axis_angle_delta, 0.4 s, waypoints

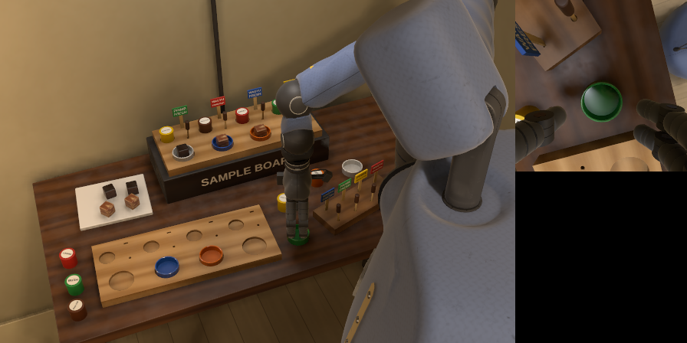R 379 -606 73, 0 0 -100, -24 97 0, 75, tips 0 -50 177, 15 48 178, -15 48 178. Base. Camera 110 559 1298, 23 -71 -66, -96 -27 -4

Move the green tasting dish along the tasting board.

position: -0.3 -0.1 -4.6; rotation: -0.79 -0.61 -0.05 0.4; gripper: 7.6; thumb: 0.0 -0.1 0.0; index: 0.0 0.0 0.0; middle: 0.0 0.1 0.0
base: 0.0 0.0 0.0
